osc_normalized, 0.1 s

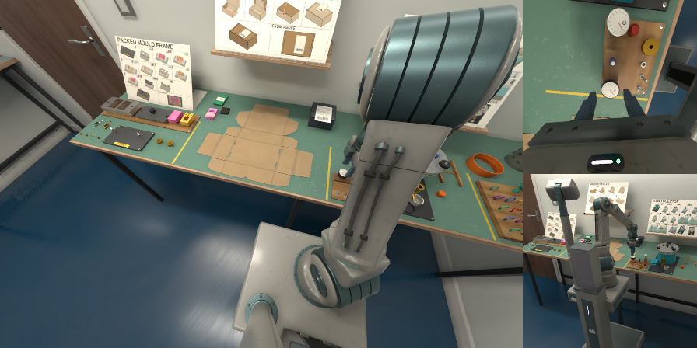R 440 -55 79, 0 0 -100, -98 -18 0, 49. Base. Camera -10 168 635, 51 14 -85, 26 -97 0

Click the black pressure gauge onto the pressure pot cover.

[-0.001, 0.001, -0.040, -0.002, 0.001, 0.029, 0.11, 0.000, 0.000, 0.000]
